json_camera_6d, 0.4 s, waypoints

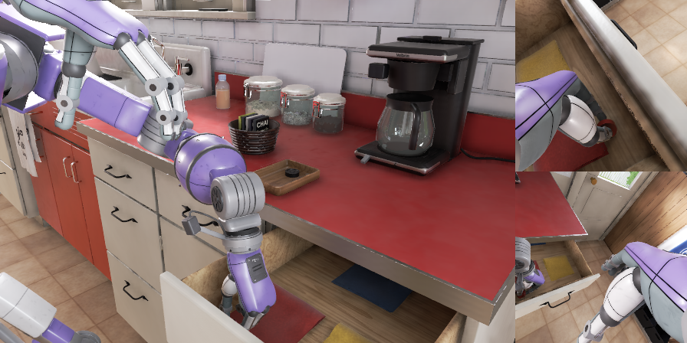R -138 -51 400, 0 92 38, 99 5 -13, 96, tips 15 -12 123, 21 106 124, 4 106 125, -13 107 122. L -44 255 676, -35 78 52, -63 -61 49, 4, tips 15 -33 125, 16 -59 126, 7 -44 65, -10 -42 57. Camera 1260, 0 -92 -38
{"right": {"position": [-0.138, -0.051, 0.400], "rotation": [0.143, -0.381, 0.913, 0.990, 0.053, -0.133], "gripper": 0.096, "thumb": [0.015, -0.012, 0.123], "index": [0.021, 0.106, 0.124], "middle": [0.004, 0.106, 0.125], "ring": [-0.013, 0.107, 0.122]}, "left": {"position": [-0.044, 0.255, 0.676], "rotation": [-0.695, 0.160, -0.701, -0.630, -0.605, 0.486], "gripper": 0.004, "thumb": [0.015, -0.033, 0.125], "index": [0.016, -0.059, 0.126], "middle": [0.007, -0.044, 0.065], "ring": [-0.010, -0.042, 0.057]}}

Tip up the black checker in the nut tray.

{"right": {"position": [-0.138, -0.051, 0.400], "rotation": [0.143, -0.381, 0.913, 0.990, 0.053, -0.133], "gripper": 0.096, "thumb": [0.015, -0.012, 0.123], "index": [0.021, 0.106, 0.124], "middle": [0.004, 0.106, 0.125], "ring": [-0.013, 0.107, 0.122]}, "left": {"position": [-0.042, 0.231, 0.664], "rotation": [-0.696, 0.160, -0.700, -0.637, -0.586, 0.500], "gripper": 0.025, "thumb": [0.015, -0.019, 0.125], "index": [0.015, -0.074, 0.126], "middle": [0.007, -0.044, 0.073], "ring": [-0.010, -0.040, 0.065]}}
